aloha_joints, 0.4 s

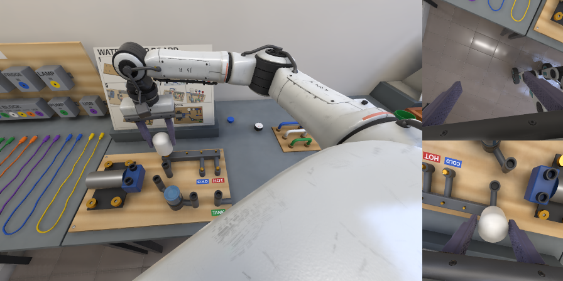R joints 86 23 -82 85 -94 96 -93, 501 -92 121, 0 0 -100, 43 90 0, 63. L joints 143 85 -115 112 -74 114 -150, 330 430 270, 0 0 -100, 0 -100 0, 128. Torso joints 394. Base. Head -34 49. Camera 135 -44 510, 54 -37 -76, -56 -83 0
[2.502, 1.480, -2.005, 1.957, -1.298, 1.993, -2.623, 1.00, 1.501, 0.408, -1.436, 1.491, -1.642, 1.670, -1.622, 0.49, 0.394, 0.000, 0.000, 0.000, -0.595, 0.856]

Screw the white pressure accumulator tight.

[2.502, 1.480, -2.005, 1.958, -1.298, 1.993, -2.623, 1.00, 1.507, 0.408, -1.444, 1.490, -1.636, 1.665, -2.033, 0.44, 0.394, 0.000, 0.000, 0.000, -0.594, 0.856]
